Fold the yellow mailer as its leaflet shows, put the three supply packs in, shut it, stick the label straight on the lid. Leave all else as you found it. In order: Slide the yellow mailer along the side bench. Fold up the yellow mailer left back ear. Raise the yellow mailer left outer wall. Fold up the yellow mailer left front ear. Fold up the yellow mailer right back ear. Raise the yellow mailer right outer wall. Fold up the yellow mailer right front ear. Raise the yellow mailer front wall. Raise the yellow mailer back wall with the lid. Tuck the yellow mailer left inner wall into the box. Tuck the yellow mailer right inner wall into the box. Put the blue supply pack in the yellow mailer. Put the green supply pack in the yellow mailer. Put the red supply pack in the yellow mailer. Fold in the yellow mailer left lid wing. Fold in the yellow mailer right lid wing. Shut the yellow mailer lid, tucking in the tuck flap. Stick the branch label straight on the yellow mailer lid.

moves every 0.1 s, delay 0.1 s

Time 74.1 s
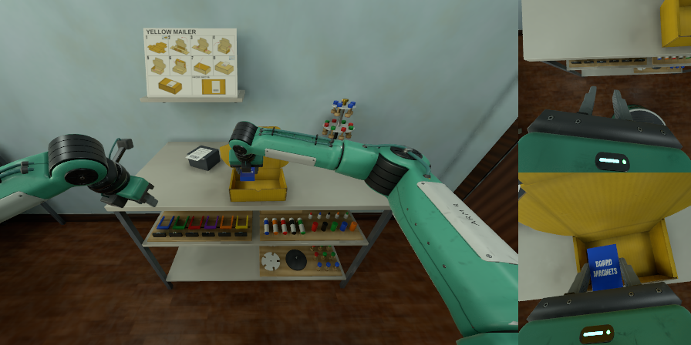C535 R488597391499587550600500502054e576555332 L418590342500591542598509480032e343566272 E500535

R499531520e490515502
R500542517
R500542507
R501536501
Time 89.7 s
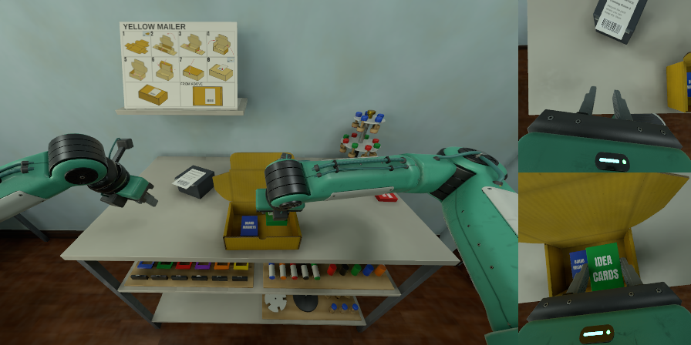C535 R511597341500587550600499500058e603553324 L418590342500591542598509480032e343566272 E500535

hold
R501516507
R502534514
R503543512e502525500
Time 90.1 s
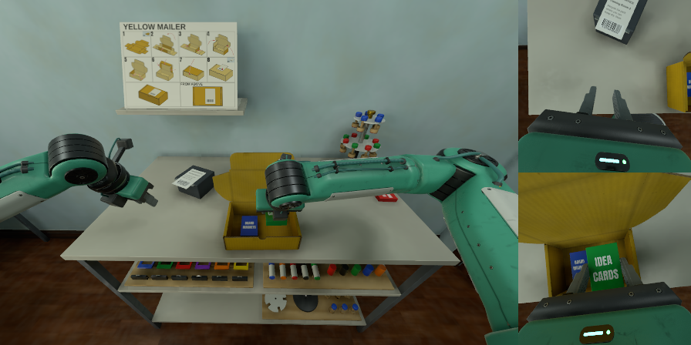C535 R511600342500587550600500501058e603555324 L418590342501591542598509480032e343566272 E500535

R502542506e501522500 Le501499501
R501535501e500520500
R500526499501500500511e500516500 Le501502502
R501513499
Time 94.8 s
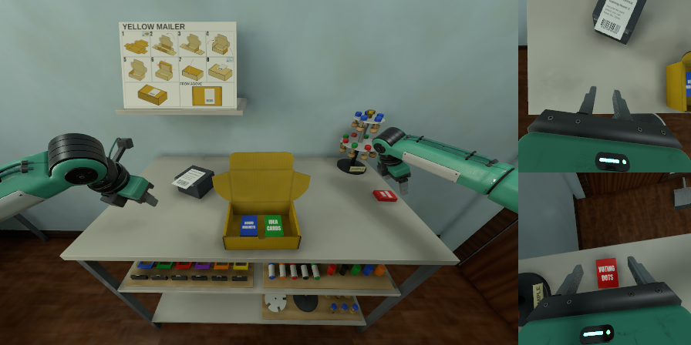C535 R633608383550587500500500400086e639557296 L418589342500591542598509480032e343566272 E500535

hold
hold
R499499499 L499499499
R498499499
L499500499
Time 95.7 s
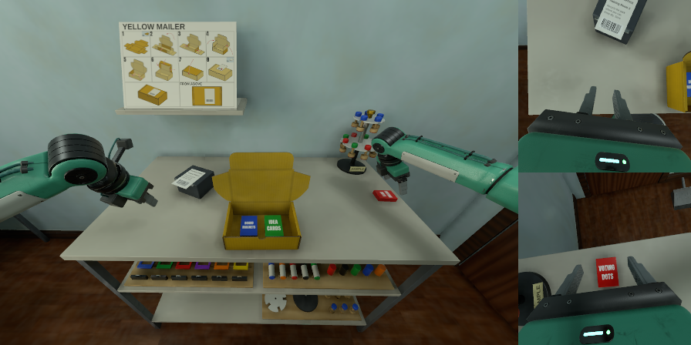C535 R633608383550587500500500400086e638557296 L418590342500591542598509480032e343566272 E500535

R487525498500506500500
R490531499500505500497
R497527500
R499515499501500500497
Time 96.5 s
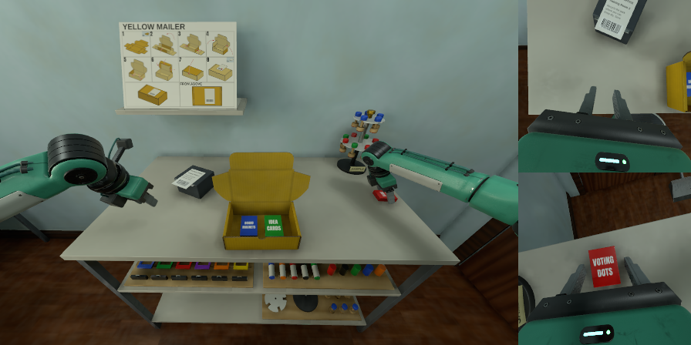C535 R629621383550587497494500400074e636563298 L418590342500591542598509480032e343566272 E500535

hold
R500499499500500500497
hold
R500499499500500500497
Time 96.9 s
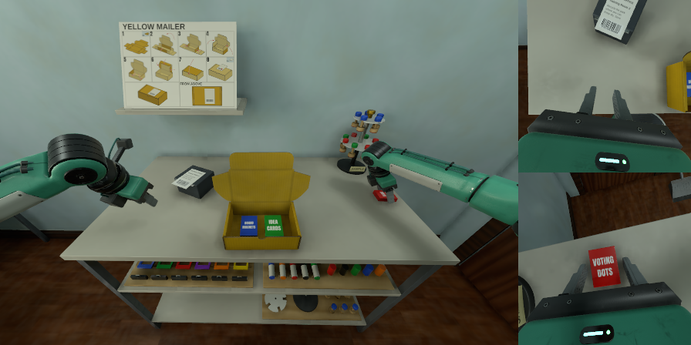C535 R629622383550587497494500400068e636563298 L418590342500591542598509480032e342566272 E500535

hold
R500499499500500500497
hold
R500499499500500500497
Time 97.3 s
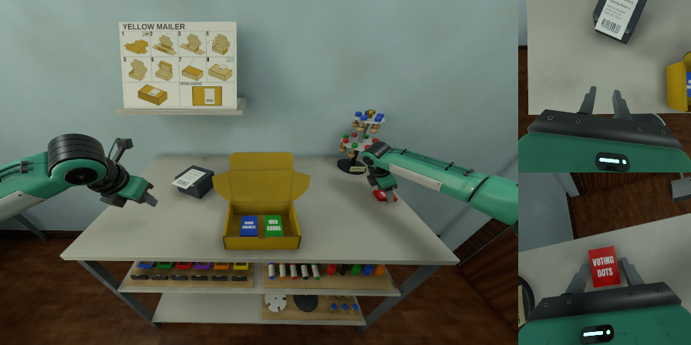C535 R629622383550587497494500400062e636563299 L418590342500591542598509480032e342566272 E500535

hold
R500499499500500500497
hold
R500499499500500500497
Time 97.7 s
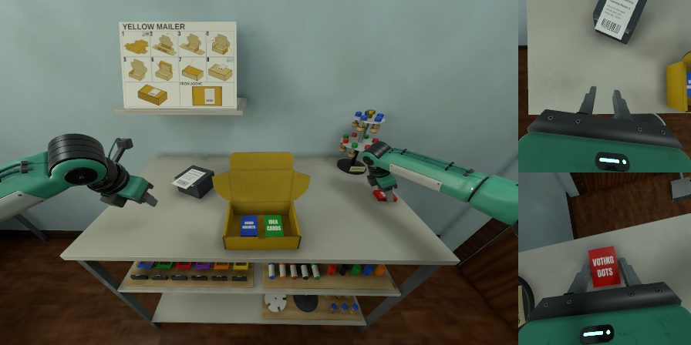C535 R629622383550587497494500400056e636563299 L418590342500591542598509480032e342566272 E500535

hold
R500499499501500500497
hold
R500499499500500500497
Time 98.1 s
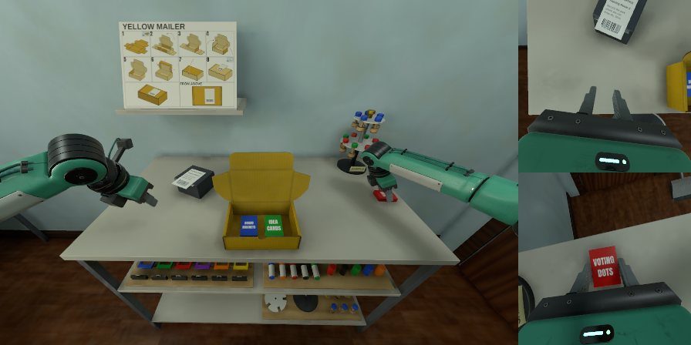C535 R629622383550587497494500400050e636563298 L418590342500591542598509480032e343566272 E500535

hold
hold
R499498499500500500497
hold
hold
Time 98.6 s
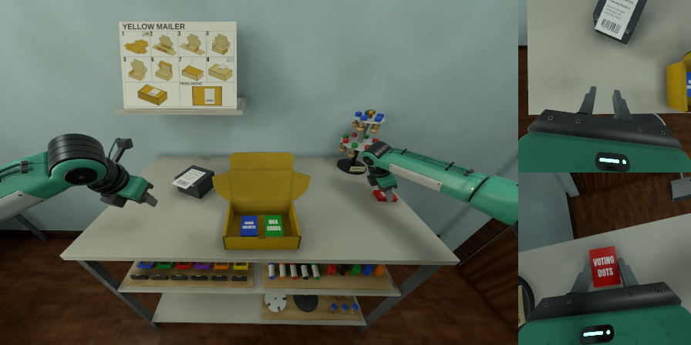C535 R629621383550587497494500400049e636563298 L418590342500591542598509480032e342566272 E500535

hold
R500480499e500491501
R500460498e500483499 Le501498501
R500446495e502478496
R497445491500498500500
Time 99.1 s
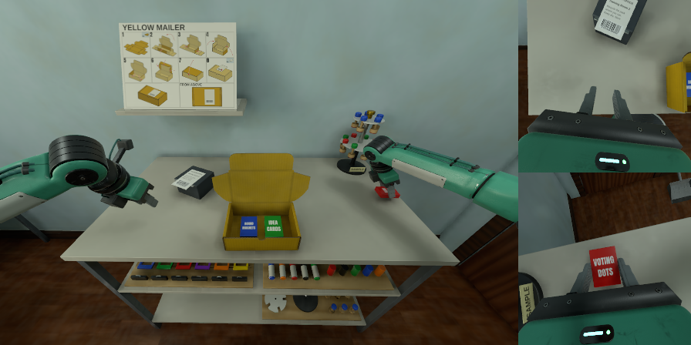C535 R629614382550587497494500400049e637560298 L418590342500591542598509480032e342567272 E500535

R483457485500493500500
R466474479500487500500
R455487475500483500500
R449492473500480500500e504495494
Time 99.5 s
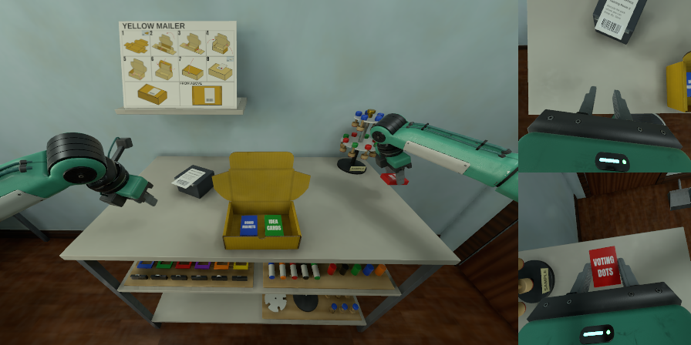C535 R622595377550587502504500400049e639553294 L418589342500591542598509480032e343566272 E500535

R447495473500479500500
R446495473499479500500
R446496473499479500500
R445495473500479500500e494486506
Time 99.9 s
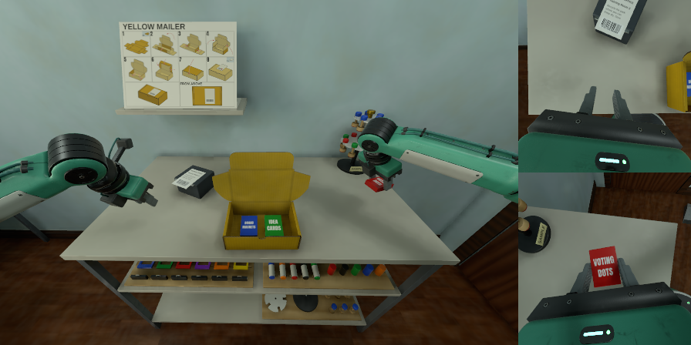C535 R599593366547586517534500406049e641551292 L418589342500591542598509480032e343567272 E500535

R445495472500479501500e491481508
R446495472500479501500e487487512
R445499476499478500500e484495518
R443502481499478500500e479496523
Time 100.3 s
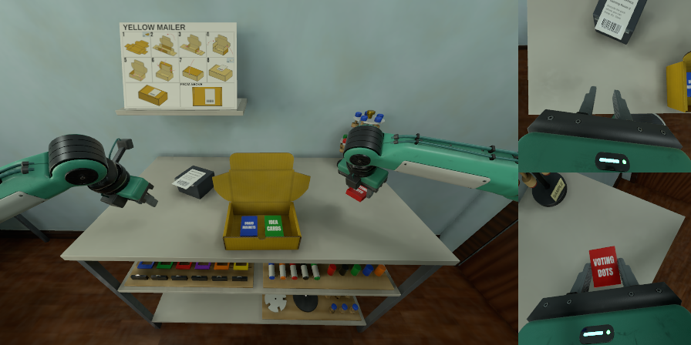C535 R576591354540586531562500421049e638546296 L418590342500591542598509480032e343567272 E500535

R441505485499477501500e476496525
R441506487500476501500e472498526
R441506488500476501500e469500527
R441506488500476501500e468500526
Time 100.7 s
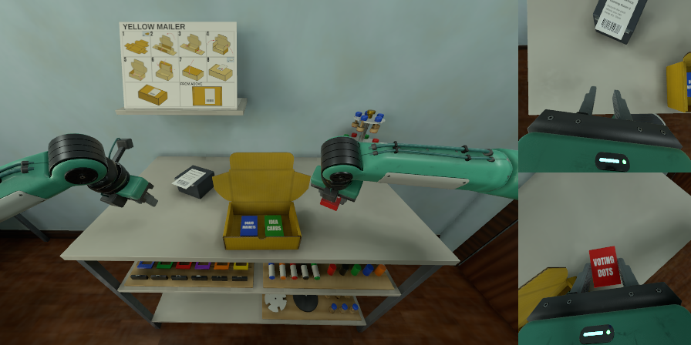C535 R552592348527586542585500447049e628544306 L418590342500591542598509480032e343567272 E500535

R441507489500476500500e466500526
R442507489500477500500e464501525
R442506489500477501500e462503523
R446505489500478501500e466503519
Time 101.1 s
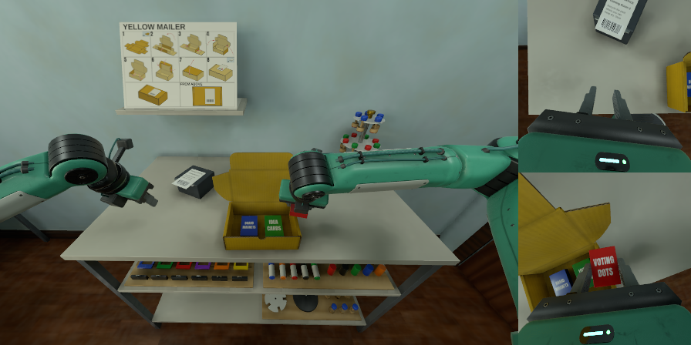C535 R526596343511586549598499479049e613544317 L418590342500591542598509480032e343567272 E500535

R467503492500486501500
R489501497
R501499499500499501500
hold
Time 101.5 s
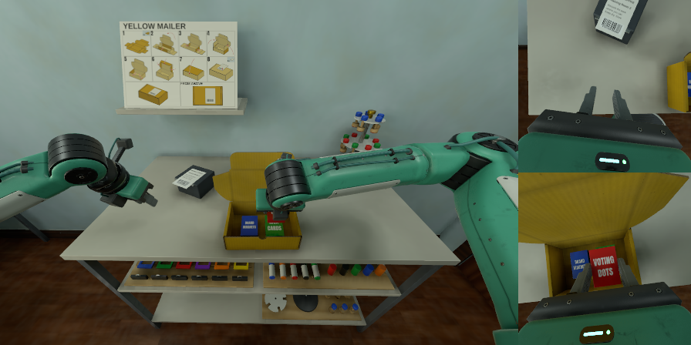C535 R511597341500587550600500500049e603544323 L418590342500591542598509480032e343567272 E500535

hold
hold
hold
hold
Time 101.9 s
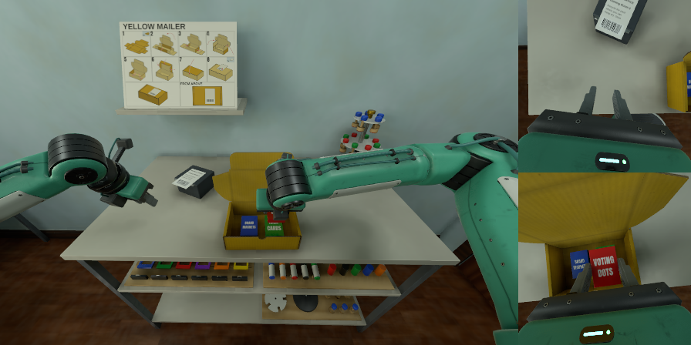C535 R511597340500587550600500501049e603544322 L418590342500591542598509480032e343567272 E500535

R502500500
hold
hold
hold
R501512507
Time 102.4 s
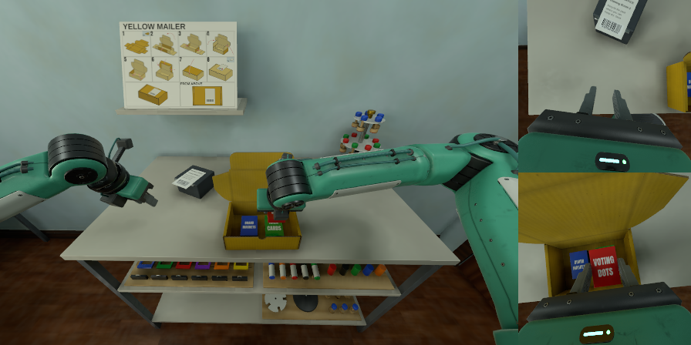C535 R511597341499587550600500501049e604545322 L418590342500591542598509480032e343567272 E500535

R501527515
R502535513
R501535506e497520503
R501528501e498514502
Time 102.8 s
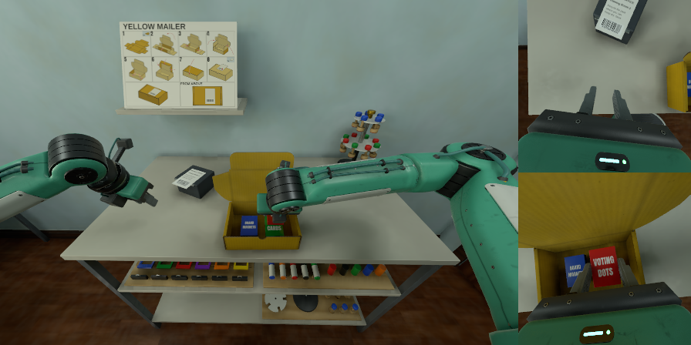C535 R511607345500587550600500501049e604551323 L418590342500591542598509480032e343567272 E500535

R501519499500500500511
R501509499
hold
hold
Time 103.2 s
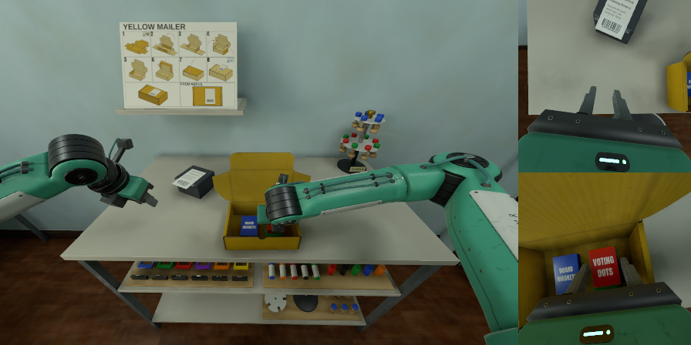C535 R512616346500587550600500501060e603556324 L418590342500591542598509480032e343567272 E500535

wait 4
R501500499 L502498499
hold
hold
R501499499
hold
R501496499500500500503
R501485497
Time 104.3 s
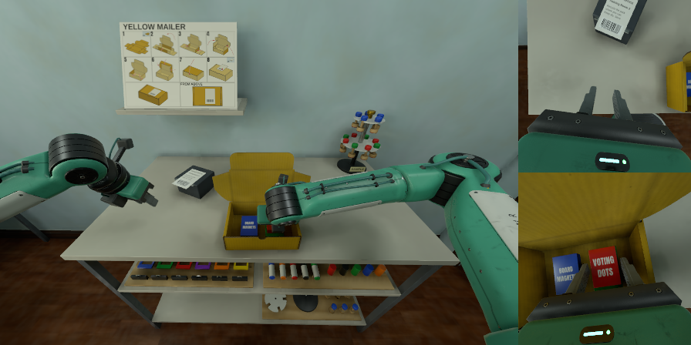C535 R512616346500587550600500501060e603556324 L418590342500591542598509480032e343567272 E500535

R501471493501500500505
R501461488
R502458484500498500500e504475495 L503498500500502500505
R509464490501487502500e525482484 L512496508502513497500
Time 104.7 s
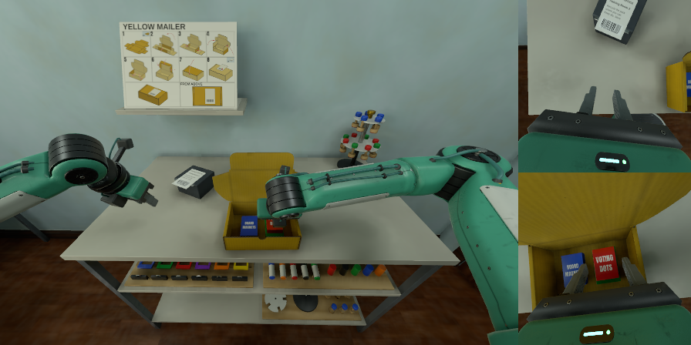C535 R512606343500586550600500501066e604550323 L418590342500591542598509480032e343567272 E500535

R516473499503476503500 L522493517504524494509
R521478503504470504500 L527491521504529492500
R520478504504468505500 L527491522504530492514
R519478503504468504500 L526491521504530492500
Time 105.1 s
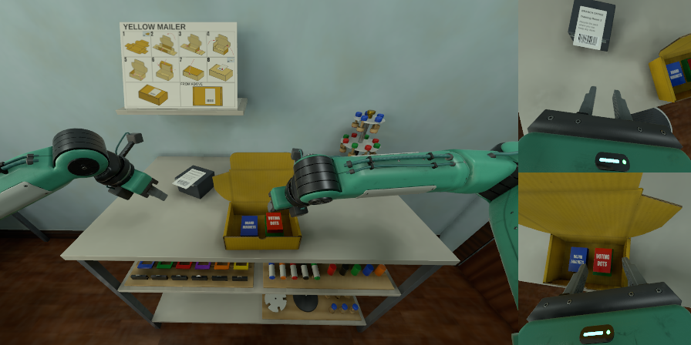C535 R517593342481584550595503530066e620546313 L426587349520588542588503453032e344568274 E500535

R519477503505469504503e541508460 L526492521505530492505
R519477503505469504500e536509462 L526492521505530492500
R519477503504469504500e529509467 L526492521505530492505
R519479503504468504500 L526492521504530492500
